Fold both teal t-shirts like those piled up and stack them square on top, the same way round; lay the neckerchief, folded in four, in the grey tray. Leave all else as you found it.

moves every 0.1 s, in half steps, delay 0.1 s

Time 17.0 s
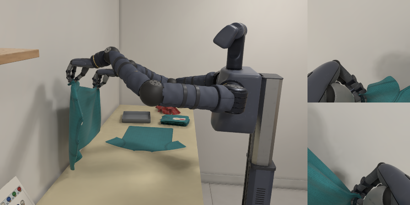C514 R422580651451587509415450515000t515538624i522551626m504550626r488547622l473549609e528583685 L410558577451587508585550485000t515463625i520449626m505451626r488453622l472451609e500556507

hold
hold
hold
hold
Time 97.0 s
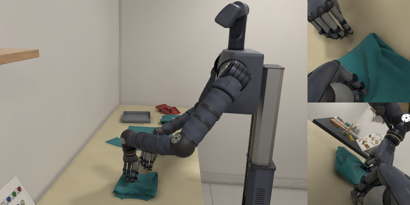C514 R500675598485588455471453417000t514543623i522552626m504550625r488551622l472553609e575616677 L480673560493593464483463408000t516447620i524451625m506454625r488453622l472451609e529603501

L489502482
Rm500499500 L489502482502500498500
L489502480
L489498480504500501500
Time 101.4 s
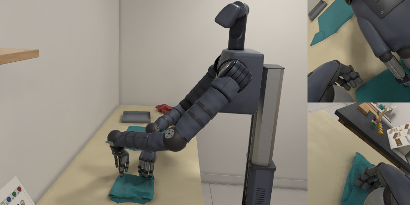C514 R500671572498599489484489402044t515517625i521576625m504577625r488577622l472579609e550610662 L468671577498600490485490402045t515483624i521423625m504423626r488423622l472421609e523602513

R498522498 L500522500
R500518498 L500520500
R500516500 L500516500
R500512502 L502508500
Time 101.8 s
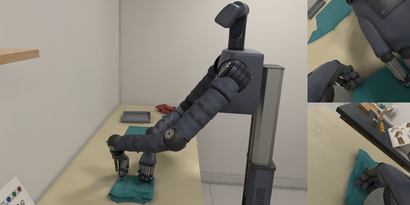C514 R500676571498599489484489402044t515517625i521576625m504576625r488577622l472579609e551611660 L467676577498600490485490402045t515483624i521423625m504423626r488423622l472421609e523603516

Rm499501501
R502508502502500498500 L500504498
Lt501499500
R500506502t500505500i500497501m500497501r500496500l500494500 Lt501495500i500504500m500505500r500504500l500506500
R500506502498500500500t500506500i500496501m500496501r500495500 L498504498498500500500i500505500r500505500
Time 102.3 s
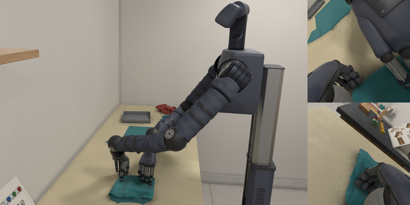C514 R501677571498599489485488402044t515517625i521576625m504576625r488577622l472579609e551611659 L468677577498600490485490402045t514484624i521423625m504423626r488423622l472421609e523603516

R500508500494500499500i500495500r500495500l500494500 L499504496496500499500t501495500i500505500m500506500r500505500l500506500
R500508500494500501500t500505499i500493499m500495500r500495500l500494500 L499504496494500499500t501495500i500505500m500506500r500505500l500506500
R500506500494500501500t500505499i500493499m500495500r500495500l500494500 L499504496t501495500i500505500m500506500r500505500l500505500
R498506500m500495500r500495500l500495500 L499504494498500500500t501495500i500505500m500506500r500505500l500505500
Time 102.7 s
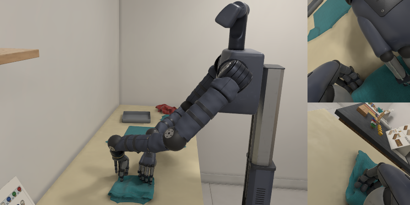C514 R500677570497599484485484402034t515523625i521571625m504572625r488571622l472572609e552612659 L467677576498599487485487402036t514480625i521429625m504430626r488429622l472428609e523603516

R498506498t500503500i500496500m500495500r500495500l500495500 L499504492t500494500i500505500m500506500r500505500l500505500
R498506498t500503500i500496500m500495500r500495500l500495500 L499504492t500494500i500505500m500506500r500505500l500505500
R498508498i500496500m500496500r500495500l500495500 L499504492t500493500i500505500m500506500r500505500l500505500
R498508498t500504500i500495500m500496500r500495500l500495500 Lt500493500i500506500m500507499r500505500l500505500
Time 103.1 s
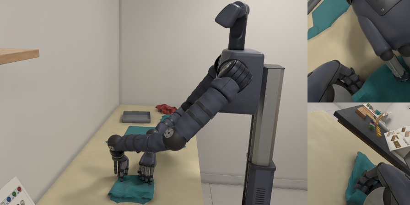C514 R500677569497598482485482403025t515527624i521566625m504567625r488565622l472565609e552612659 L467677575498599486485486402026t515477625i521434626m504436626r488435622l472435609e522603516

R498508498m500496500r500495500l500496500 L499506492500500500500t500492500i500506500m500507499r500505500l501505500
R498508498t500504500i500495500m500496501r500495500l501496500 L499506492t500497499i500507499m500507499r500505500l501505500
R498508498t500505500i500495500m500496501r500495500l501496500 L499506492i500508499m501507499r500505500l500505500
R499508496t501506500i500495500m500496501r500494500l500496500 L499508492i500508499m501507499r500505500l500504500
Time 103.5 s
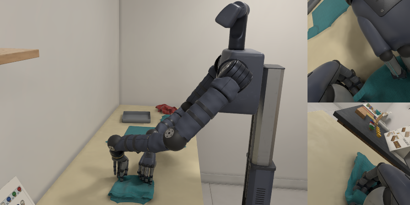C514 R500676568497598482485482403019t514528624i521561626m504563625r488559622l472559609e552612658 L467677574497599486485486402016t515472625i521439626m503443626r488442622l473441609e523603515

Rt501507500i500494500m500495500r500494500l500496500 L498506489m500507499r500505500l500504500
R500510500t501503499i500493499m500495500r500494499l500496500 Li500507499m500507499r500505500l500505500
Ri500493499m500495500r500494499l500496500 Li499507499m500507499r500505500l500505500
Ri500493499m500501500r500494499l500495500 Li499507499r500505500l500504500
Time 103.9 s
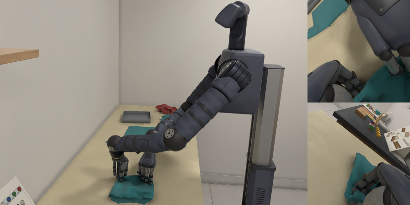C514 R500676567497598482485482403012t515530625i521556626m504558625r487553622l472554609e552612657 L467677573497599487485486402014t514475625i522444626m504448627r488448622l472447609e523603514

Ri500494499 Li499508498
Ri500493498 Lt501488498i500506498m501505498
Rt501510498i499495498m500499500r501500499l500501500 Lt502476494i499512495m501508496
Rt502521494i499490496m500496499 Lt504465489i498517493m501510494
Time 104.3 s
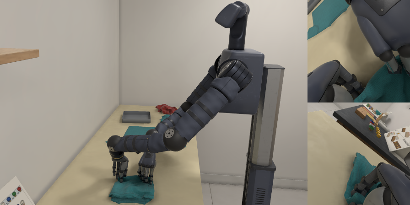C514 R500676567497598482485482403012t515528625i522552626m504558624r487549622l472549609e552612657 L467677573497599487485486402012t514477625i521448626m504451627r488453622l472451609e523603514

Rt503531489i498486494m501493498 Lt504464487i498518492m501511494
Rt504531487i498484492m501493497r500498500 Lt504465487
Rm501493498 Lt504464486i495518492
Ri498483493m500493498r500496499l500499500
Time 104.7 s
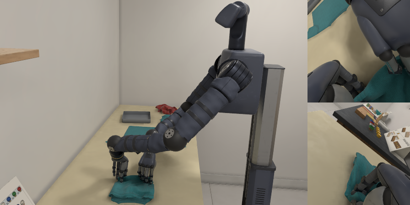C514 R500676567497598482485482403005t514534624i521551626m504556624r487552622l472551609e552612657 L467677573497599486485486402008t515473625i522449626m503450627r488453622l472451609e523603514

Rt504529488 Li498520491
R502506502t503530487i497482492m500492497r501494497l501498500 L498502498t504464486
R500494502502500498500t504531487i497482492m500492497 L499490496498500500500
R498478500505500497500 L499476496496500499500
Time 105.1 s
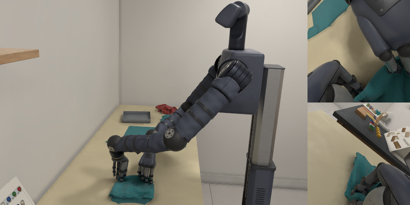C514 R500676567497598482485482403004t514533624i521551626m504555624r487550622l472550609e552612657 L467677573497599486485486402008t514473625i521449626m503450627r488453622l472451609e523603514

R498466500i499481492e486486512 L499462496
R500456498t504532486m501492497e487484516 L500456498
R501452496t504533486 L501452496
R499448496 L499448496
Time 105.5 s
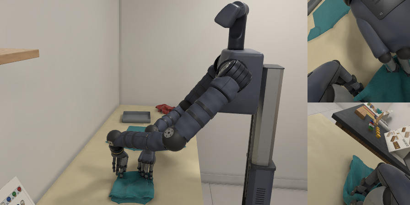C514 R500670567498599484485484402004t514533625i521550625m504553624r487549622l473549609e549610659 L467670572498599485485484402007t514472625i521449626m503450627r488453622l472451609e522601511

R499446494i498482491 L497444493
R497442491502500500500 L497442491502500500500
R496440489 L498440489504500501500
R496438487504500499500 L496438487504500499500
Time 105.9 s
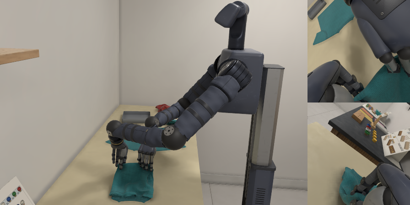C514 R499658566498599485485485402003t515533625i522550626m504553625r487549622l473549609e547607661 L467658571497599485485485402007t514472625i521449626m503450627r488453622l472451609e521597505

R497436485506500499500i496482492 L494438487504500499500
R497436485506500499500 L494438487504500499500
R496436489506500499500i496481491 L496436489506500499500
R495436493506500499500t504534486m500492497e470472497 L495436493506500499500
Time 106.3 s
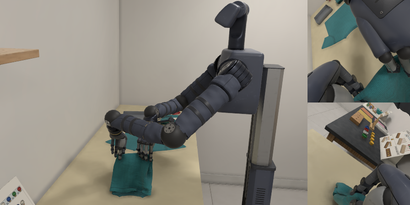C514 R498644563498599489485489402003t515533625i522550626m504553625r487549622l473549609e541603660 L466644568498599489485488402007t514472625i521449626m503450627r488453622l472451609e520593500

R496438497504500499500e470470499 L496438497505500497500m502512493
R498438500504500499500i497481491 L498438500505500497500
R498440500506500499500 L498438502506500499500
R498442502506500499500 L498444500506498499500
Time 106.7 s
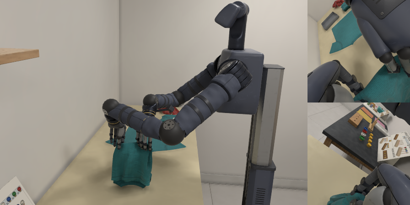C514 R498630562499600493485492401003t515534625i522551626m503553625r487549622l473549609e535597659 L465630567499600493484493401007t515472625i521449626m508450627r488453622l472451609e518589498

R500444502504500499500 L498446502
R500448502504500499500t504534485 L500448502504500499500
R500452502504500499500 L497452504506502499500
R497456504504500499500 L497458504
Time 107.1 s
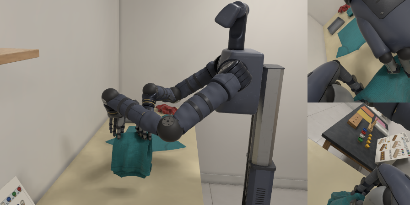C514 R497618563500600497485497401003t515534625i521551626m503553625r487549622l473549609e530591658 L465618568499600497485497401007t515472625i521449626m509450627r488453622l472451609e516586497

R497464504504502499500 L499464504502500498500
R500472502504502499500m501492496 L499470504504500499500
R500484502 L500484502
hold
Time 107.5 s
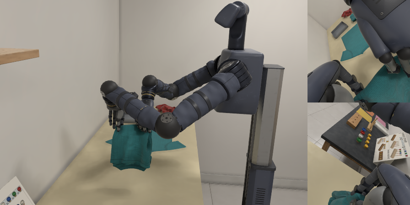C514 R497610563500600500484500401003t515534625i521551626m503553625r487549622l473549609e527587657 L464610569500600500484500401007t515472625i521449626m509450627r488453622l472451609e515583497

hold
hold
hold
hold
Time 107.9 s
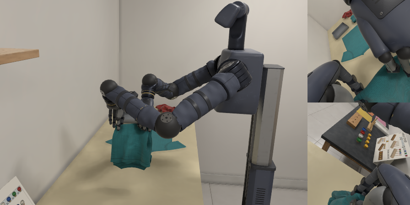C514 R497610563500600500484500401003t515533625i521551626m503553625r487549622l473549609e527586657 L464610569500600501484501401007t515472625i521449626m509450627r488453622l472451609e515583497

hold
hold
hold
hold
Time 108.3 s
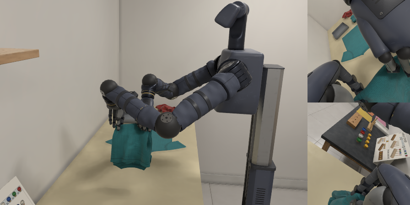C514 R497610563500600500484500401003t515533625i521551626m503553625r487549622l473549609e527586657 L464610569500600501484501401007t515472625i521449626m509450627r488453622l472451609e515583497

hold
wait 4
Le499490494
Le494468479
L500498500e491452470
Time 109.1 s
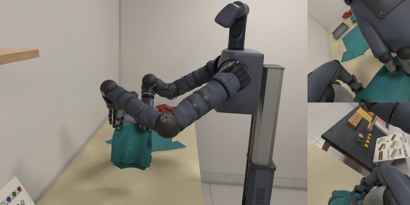C514 R497610563500600500484500401003t515533625i521551626m503553625r487549622l473549609e527586657 L464610569500600500484501401007t515472625i521449626m509450627r488453622l472451609e514582496

Le491448472
Le492446474
Le491448480
Le493448483
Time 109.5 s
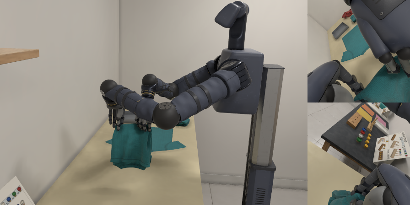C514 R497610563500600500484500401003t515533625i521551626m503553625r487549622l473549609e527586657 L464610569500600500484500401007t515472625i521449626m509450627r488453622l472451609e512571491

R502498500 Le492448486
Le494448489
Le493448493
R500500500 Le492448497
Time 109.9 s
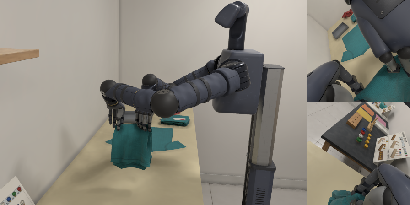C514 R497609563500600500484500401003t515533625i521551626m503553625r487549622l473549609e527586657 L464610569500600500484500401007t515472625i521449626m509450627r488453622l472451609e511560488

Le494450499
Le493452503
Le493448505
Re500502500 Le495448507
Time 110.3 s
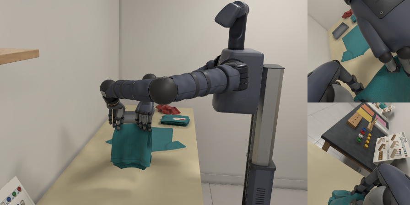C514 R497609563500600500484500401003t515533625i521551626m503553625r487549622l473549609e527586657 L464609569500600500484500401007t515472625i521449626m509450627r488453622l472451609e509549487

Le494452511
Le493452515
Le495454515
Le497454516
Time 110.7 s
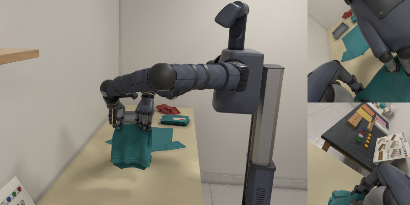C514 R497609563500600500484500401003t515533625i521551626m503553625r487549622l473549609e527586657 L464610569500600501485501401007t515472625i521449626m509450627r488453622l472451609e508538490

R500500502502498500500 L500500500502498500500e498468512
R497498506506492499500 L496498499506492499500e503494496
R496498510510490500500 L494500497510490500500
R494498511512488500500 L493500495513488498500
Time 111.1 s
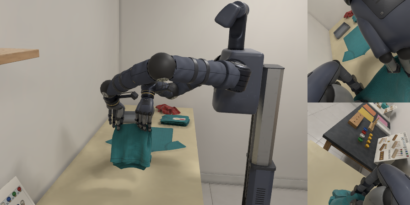C514 R496610564501600502487502401003t515533625i521551626m503553625r487549622l473549609e526585656 L464609569500600503487503401007t515472625i521449626m509449627r488453622l472451609e508532492

R494500513514486498500 L492500497514486498500
R493500517516484499500 L492498499514484500500
R493498519516484499500 L494498499516482501500
R495498519516482501500 L494498499516482501500
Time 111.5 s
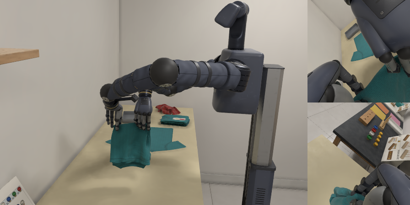C514 R495609567500599512497512401003t515533625i521551626m503553625r487549621l473549609e523581655 L462609568500599513497513401007t514471625i521449626m509449627r488453622l472451609e510535487

R494498521516480501500 L494500499518480501500
R492498523518480501500 L494500499518480501500
R494500525518478501500 L496500499518478501500
R493500527518476503500 L498498502516478503500
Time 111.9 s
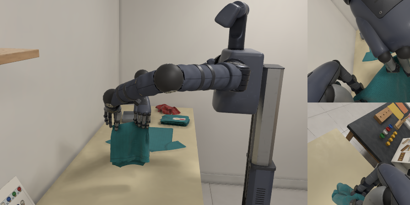C514 R493609573497597525511525404003t515533625i521550626m503553625r487548621l473549609e521576653 L460609569497597525512525404007t514471625i521449626m509449628r488453622l472451609e513539481

R495498530516476503500 L500498502515476505500
R495498530513476504500 L502498502515476505500
R494498532513476504500 L506498503513474504500
R494498533513474504500 L507500505513474504500
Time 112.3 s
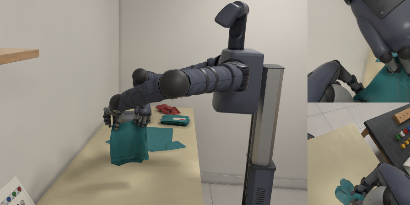C514 R492609579490593535527536411003t516534625i521550626m503552625r487548621l473549609e519571652 L460609569489593535528537411007t513470625i521449626m509448628r488453622l472451609e518543476

R494498535511474504500 L507500507511474506500
R494500535510474504500 L506500509509474506500
R495498538508474503500 L510498510508472503500
R497498538504472503500 L512498510506472503500
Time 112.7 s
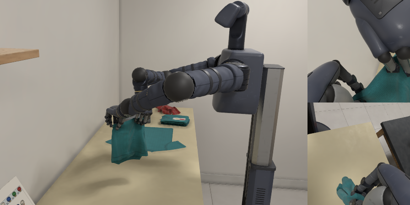C514 R490609587479590539543545421003t516534625i521550626m503552625r487548621l473549609e519568655 L461609571478589539543545422006t512470624i521449626m509447628r488453622l472451609e521544473

R497498538504472503500 L514498511502472502500
R495498538504472503500e500476533 L516498513502472502500
R495498538502472502500e500470536 L518498515502472502500e485490514
R495498540502472500500e504480535 L518498515502472502500e485502516
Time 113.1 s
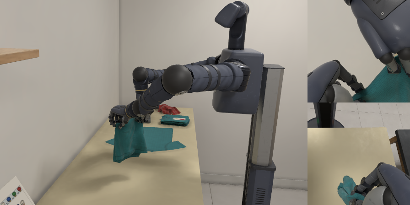C514 R489608595469588536557548434003t516534625i521551626m503552625r487548621l473549609e519566661 L463608573469588536558548434006t510470624i521449626m509447628r488453622l472451609e519538475

R495498538502472500500 L518498515500472502500t508467487e482508519
R495498538500474500500 L519498518500472502500e483522517
R495498540500474500500 L521500520500472500500e477524524
R495498540502474502500 L521500520500472500500
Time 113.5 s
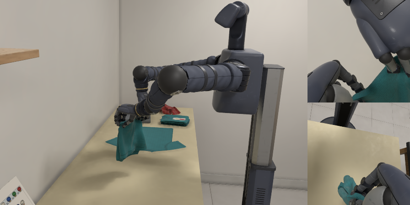C514 R487608603461587530570549447003t517534625i521551626m503552625r487548621l473549609e520563668 L467608576461587529570549448006t509469624i521450626m510447628r488453622l472451609e515540479

R497498538502474502500 L521498522502474502500
R498500536500474500500 L523500522500476502500
R496498534500476500500 L521498522500476502500
R496498532500478500500 L521498522500476502500
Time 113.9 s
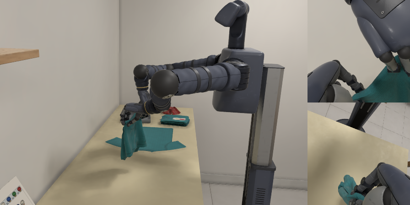C514 R486608611455587521578549463002t517534625i521551626m503552625r487548621l473549609e522561674 L472608581455587522578550463006t509469624i521450626m510447628r488452622l472451609e509545487

R497498530502480500500 L521498520500478500500e472516554
R497498528502482500500 L519498520500480500500e474510556
R498498524500482500500 L517498517500482500500
R498496524500484500500 L517498517500484500500
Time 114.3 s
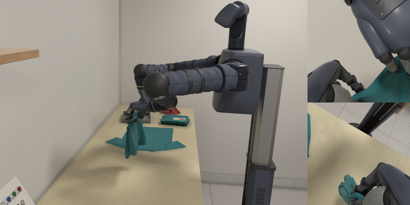C514 R485608617453587515583550476002t517534625i521551626m503552625r487548621l473549609e524561679 L476607585452587514583550476005t508469624i521450626m510447628r488452622l472451609e503548499

R499498518500488500500 L514500513500486500500
R499500508500494500500
R500500500
hold
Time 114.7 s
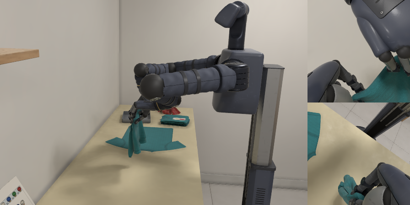C514 R485607620451587510585550483002t517534625i521551626m503552625r487548621l473549609e526560682 L479607588451587510585550484005t508469624i521450626m510447628r488452622l472451609e500551506

hold
hold
hold
hold
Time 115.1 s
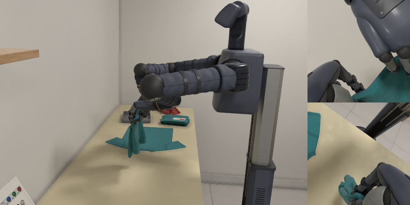C514 R485607620451587510585550484002t517534625i521551626m503552625r487548621l473549609e526560682 L479607587451587510585550484005t508469624i521450626m510447628r488452622l472451609e501551506

hold
hold
hold
hold
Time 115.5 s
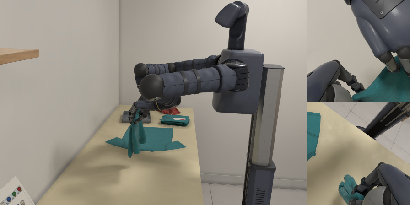C514 R485607620451587510585550483002t517534625i521551626m503552625r487548621l473549609e526560682 L479607587451587510585550484005t508469624i521450626m510447628r488452622l472451609e501551506

hold
hold
hold
B500500504
B500500511
